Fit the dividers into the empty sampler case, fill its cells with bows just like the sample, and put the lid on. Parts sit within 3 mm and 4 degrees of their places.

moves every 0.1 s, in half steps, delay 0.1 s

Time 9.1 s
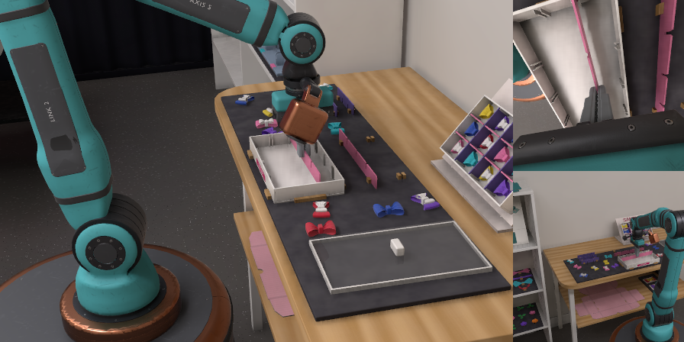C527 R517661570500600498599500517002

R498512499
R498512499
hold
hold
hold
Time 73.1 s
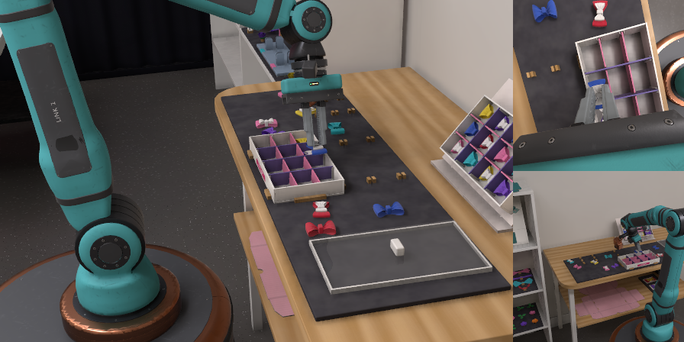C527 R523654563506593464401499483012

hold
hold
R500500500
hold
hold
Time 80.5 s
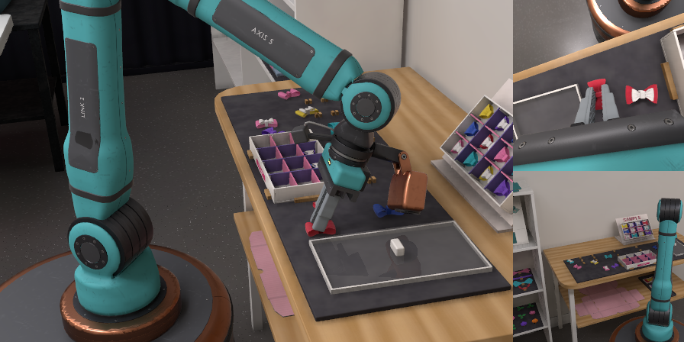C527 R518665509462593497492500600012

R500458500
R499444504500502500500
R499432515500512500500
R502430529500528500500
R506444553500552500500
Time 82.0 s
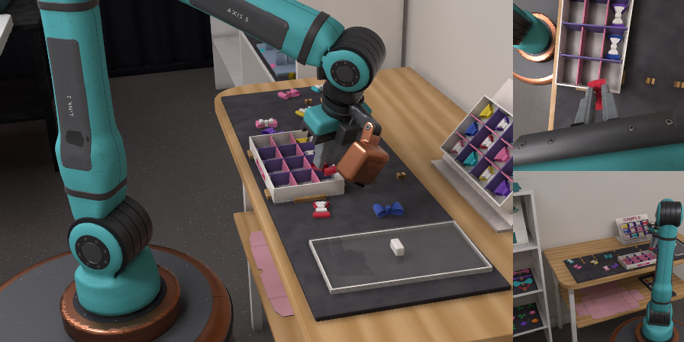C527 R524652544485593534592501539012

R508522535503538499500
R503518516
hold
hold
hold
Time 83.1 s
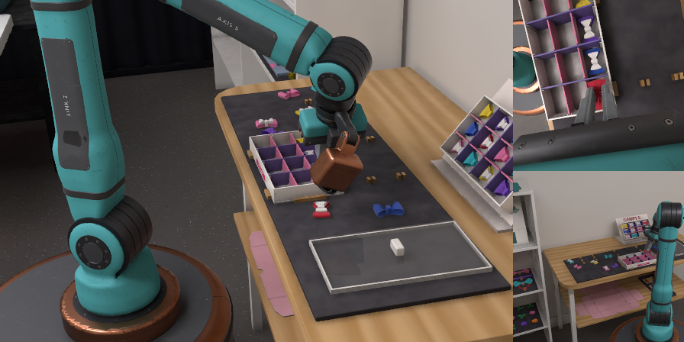C527 R526658550493593537598500518012

R499534502
R497522501
hold
R498502499
hold
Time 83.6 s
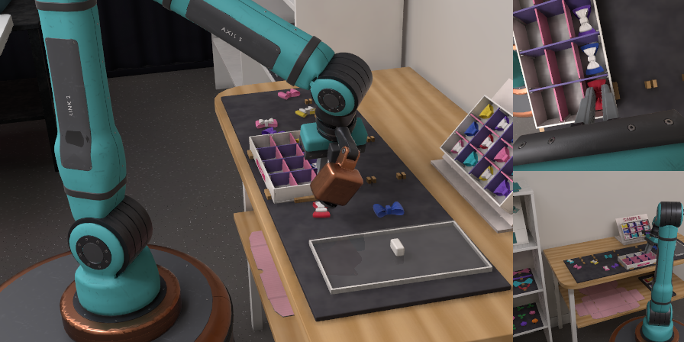C527 R526664550493593537598500518012

hold
hold
R497498501500500500504
hold
R497496501
R499488502
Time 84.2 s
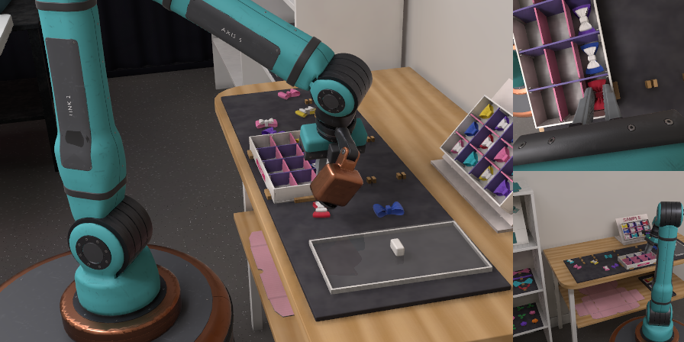C527 R526664550493593537598500518016

R500478500
R500460500
R500446500500502500500
R504436495500512500500
R513434488500526500500
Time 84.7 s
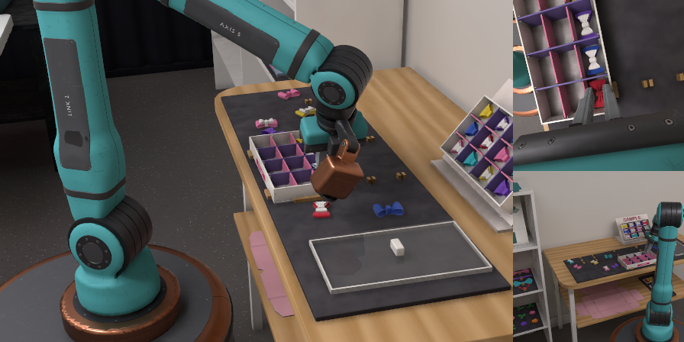C527 R526659550493593537598500518016

R527446474500550500500
R539466463500570500509
R549486454500586500500
R553500447500594500500
R555506443501600498500
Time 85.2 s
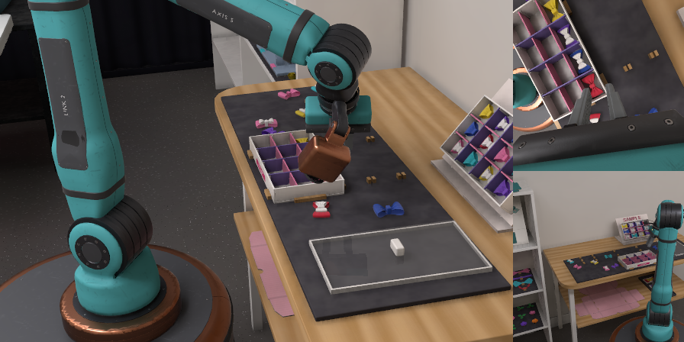C527 R533650544507593537598501479025

R555508441499602497500
R555510441499602497500
R554510439498602499500
R554510441498600499500
R549510441498596499500
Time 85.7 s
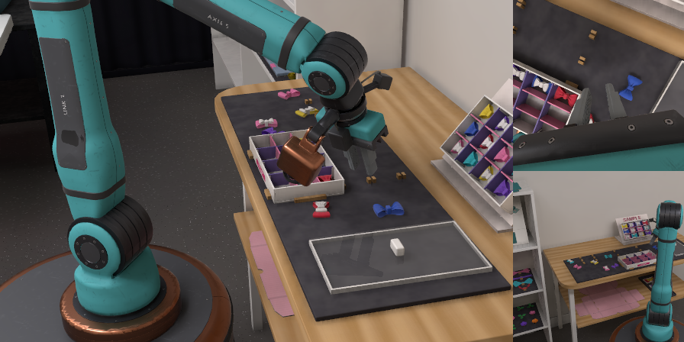C527 R543653533529593524563501422025

R543514447498586499500
R535518455500572500500
R524520468500552500500
R516520480501532498500
R506514489499516497500
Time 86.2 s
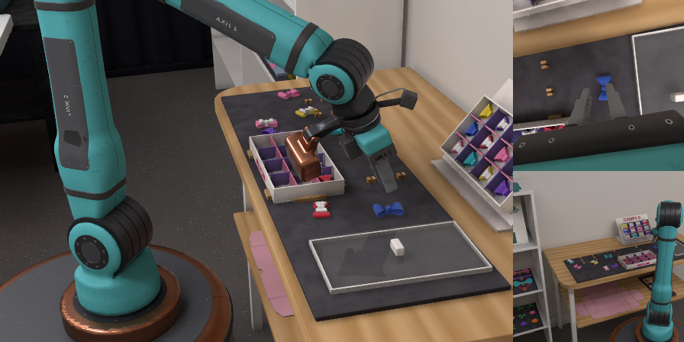C527 R551656524536593507517501401025

R501508496
hold
hold
hold
R498510499
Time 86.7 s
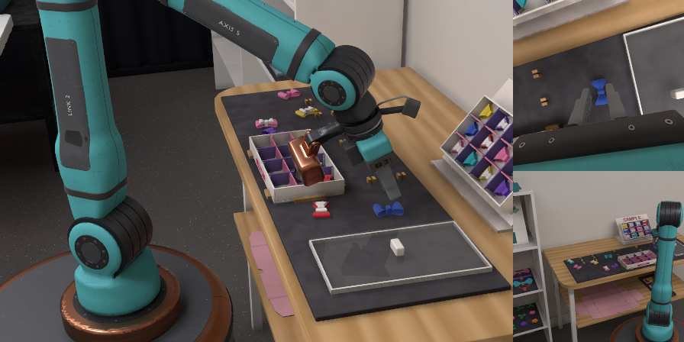C527 R552658523538593505512500401025

R498524499
R498536499
R498538499
R498528499
hold
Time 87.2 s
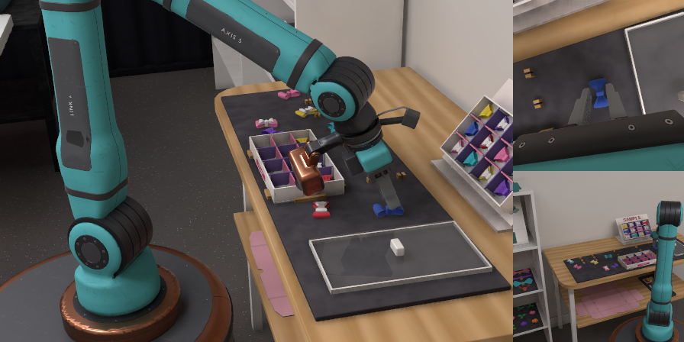C527 R552664523538593505512500401025

R499506502
hold
R499500502499500502497
hold
hold
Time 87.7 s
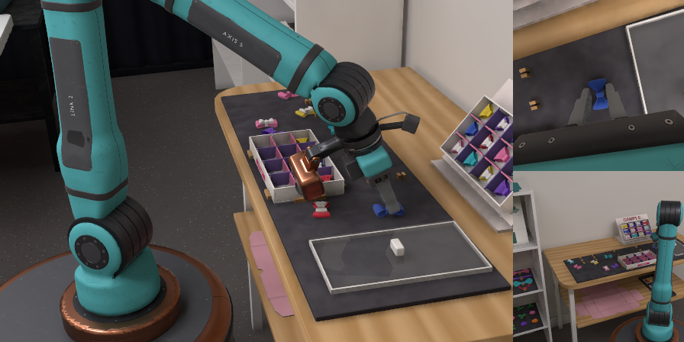C527 R552665523537593505512500401022

R498498499500500500497
hold
R497498501500500500497
hold
R499496502500500500497
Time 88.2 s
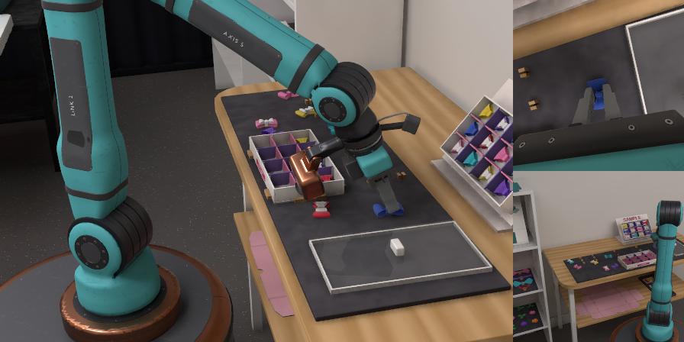C527 R552665523537593505512500401016

hold
R500496500501500498497
hold
hold
R497498501500500500500
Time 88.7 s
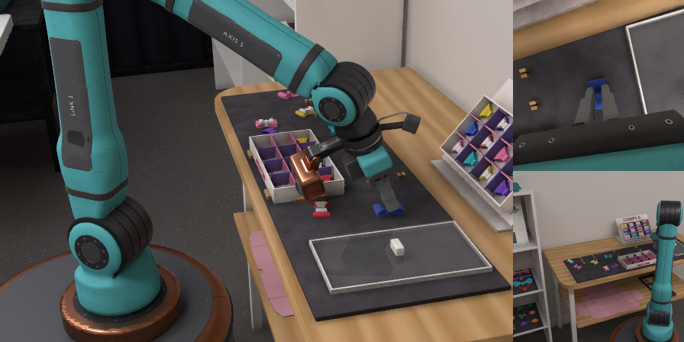C527 R552665523537593505512500401012

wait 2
R497488501
R498476499
R498460499
R497446501
R494434511500494500500
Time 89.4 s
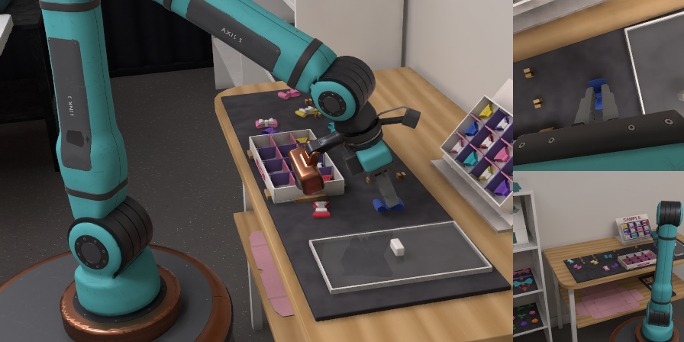C527 R552660522537593505512500401012

R487428525500484500500
R471442549500468500500
R456462573500452500500
R440482601500436500500
R426494622500422500500
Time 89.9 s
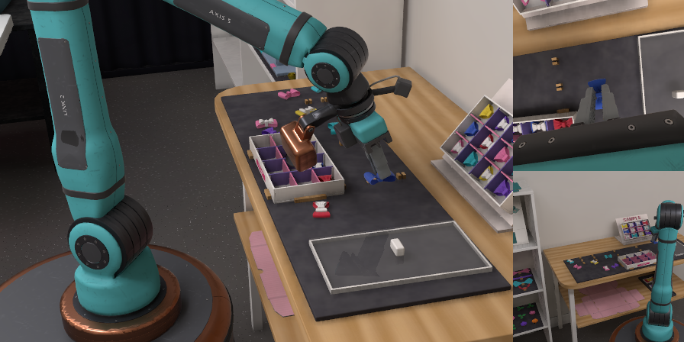C527 R546651532535593512533500406012

R416498637500410500500
R409500645500404500500
R405500650502400501500
R402500652502400501500
R401502649502400501500
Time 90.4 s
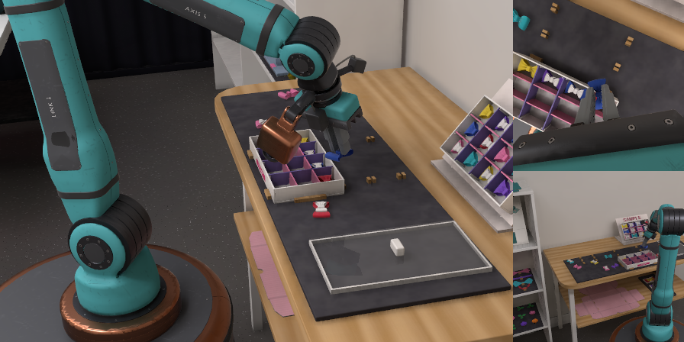C527 R530651559521593530582499443012

R402502645502402501500
R408500637502406501500
R414502624502414501500
R428506604502428501500
R442512583502442501500
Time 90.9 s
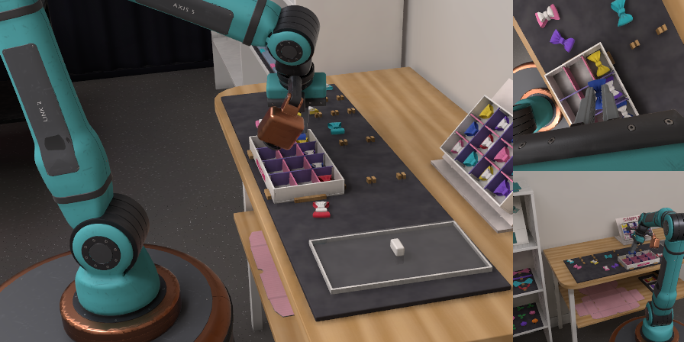C527 R513651585501593536600499499012

R459518555502460501500
R474522535502476501500
R486516516502488501500
R493510508
hold
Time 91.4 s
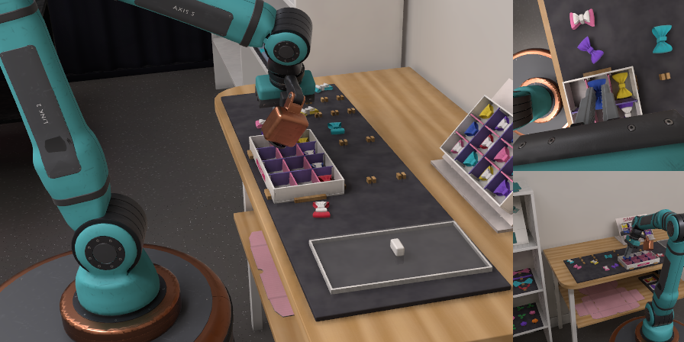C527 R507655592494593537598500518012

hold
hold
R499508502500498500500
R501516503
R501530504
R499538502
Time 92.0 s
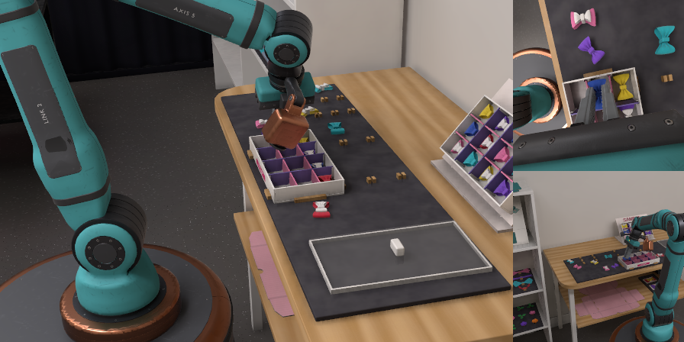C527 R507657593493593537598500519012

R499540502
R498534499
R498522499500500500500
R498512499
hold
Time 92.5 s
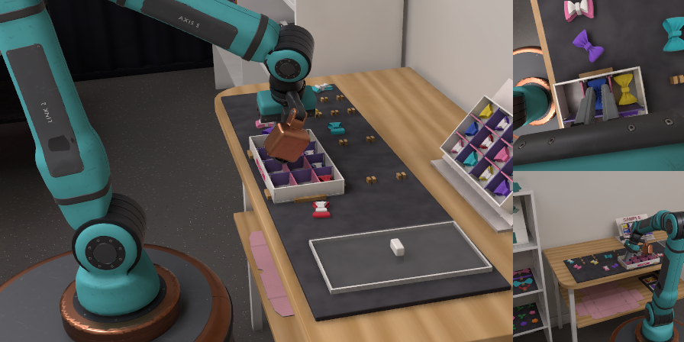C527 R507663593493593537598500519012

hold
R497500501500500500504
hold
R497496501
R500488500
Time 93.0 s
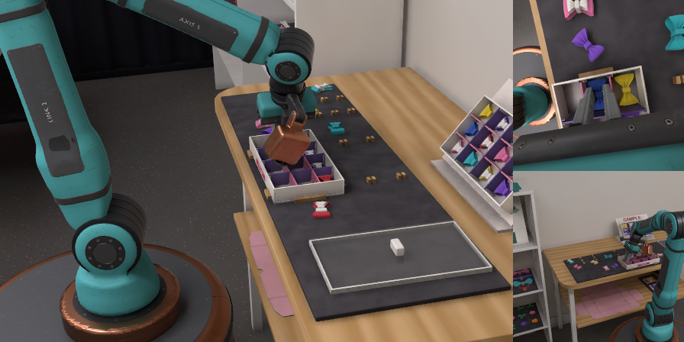C527 R507664593493593537598500519016

R500476500
R500460500
R499444497
R500432487
R505428470500502500500
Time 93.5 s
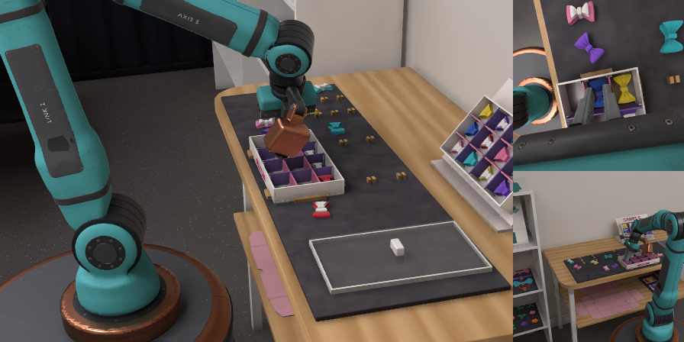C527 R507658593493593537598500519016

R513444436500508500500
R520468403500512500509
R527490369500516500500
R533504346500518500500
R534510331500520500500
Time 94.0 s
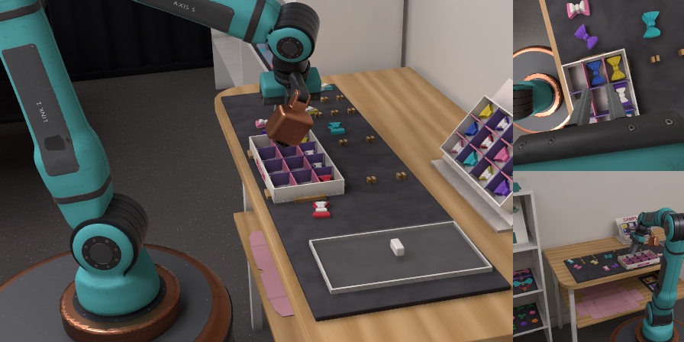C527 R511650578495592538599500513025

R534514325498520499500
R535516323498522499500
R534516325497522501500
R533518340497520501500
R527520361497516501500
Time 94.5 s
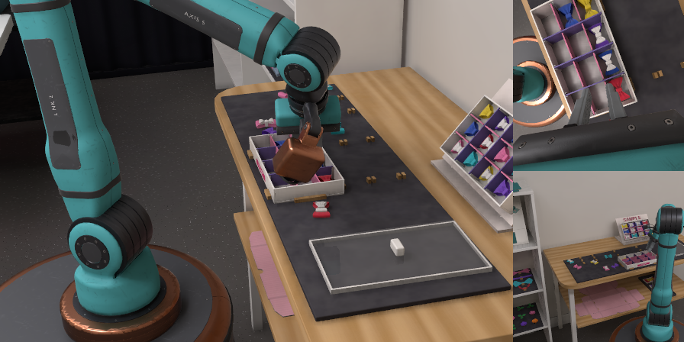C527 R518652544500592539600500499025

R519524401
R511526436496506499500
R505522468498504499500
hold
hold
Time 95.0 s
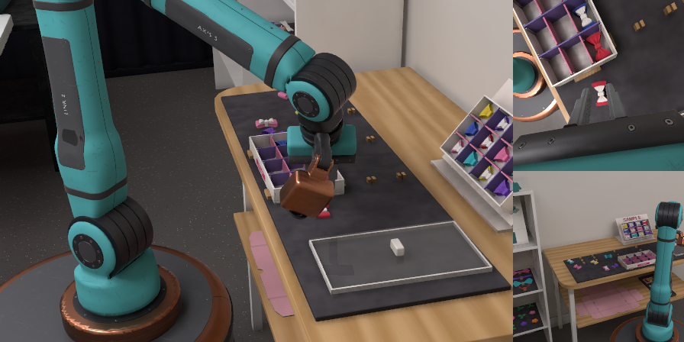C527 R522657528503593538600500492025

hold
hold
R497512501498498499500
R497526501
R497536501
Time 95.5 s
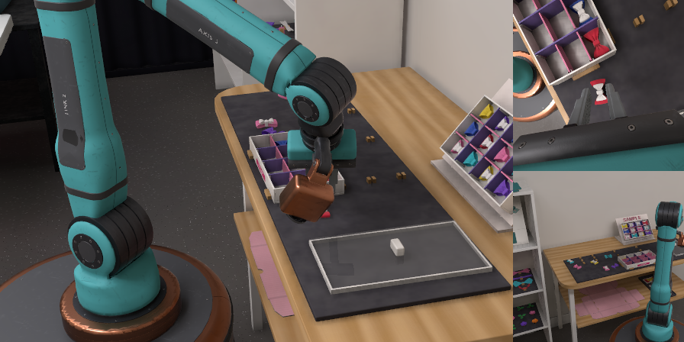C527 R521659528503593537600500493025

R497538501
R497528501
hold
R497506501
hold
